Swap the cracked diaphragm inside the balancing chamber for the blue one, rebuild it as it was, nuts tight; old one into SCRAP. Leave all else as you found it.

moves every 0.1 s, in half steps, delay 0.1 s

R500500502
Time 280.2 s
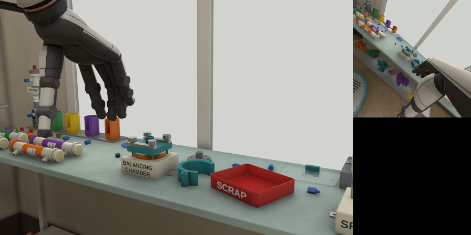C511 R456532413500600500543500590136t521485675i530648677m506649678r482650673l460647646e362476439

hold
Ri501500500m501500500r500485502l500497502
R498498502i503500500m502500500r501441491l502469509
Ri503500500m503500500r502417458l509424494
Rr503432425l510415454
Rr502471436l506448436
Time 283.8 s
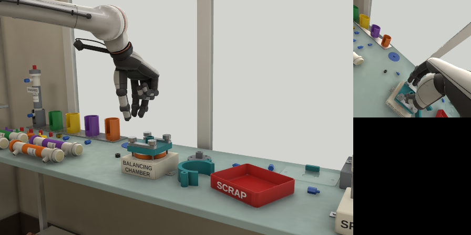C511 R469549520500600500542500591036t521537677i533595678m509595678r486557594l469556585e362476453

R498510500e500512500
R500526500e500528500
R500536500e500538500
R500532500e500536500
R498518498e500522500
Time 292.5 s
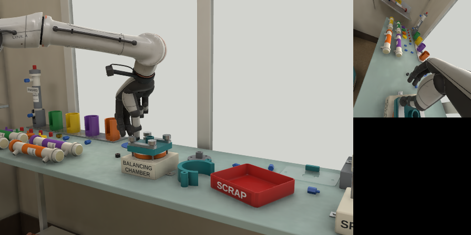C511 R464566527500600500455500589036t511537676i534595678m509595678r486557594l470555584e387492463

R510500446t510496501
R539502463t506491502
R550502491t500488502
R545502523t494487502
R523500547t489493501
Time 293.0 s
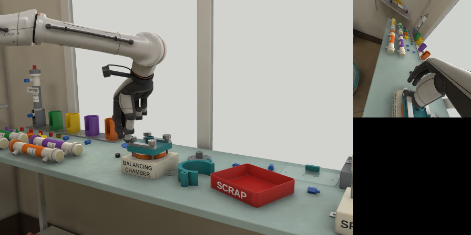C511 R466566519500600500456500590034t532540676i534595678m509595678r486557594l470555584e387492461

R487498552t490501500
R459496535t494506499
R446498504t499509499
R453498475t505510499
R473498449t512506501
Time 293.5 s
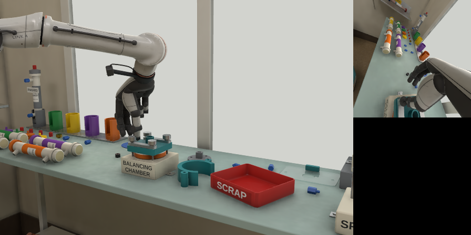C511 R462566527500600500455500589035t508539675i534595678m509595678r486557594l470555584e384491462

R506500444t514497502
R539502461t509490503
R552502491t503487503
R545502523t496488502
R521500547t491494500
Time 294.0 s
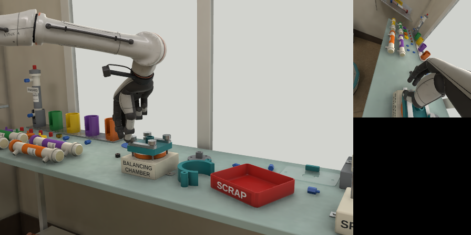C511 R467566519500600500456500590038t531535678i534595678m509595678r486557594l470555584e390494462

R487498552t491501499
R459498535t494507499
R444496504t499511499
R451496475t506512499
R473498451t513507500
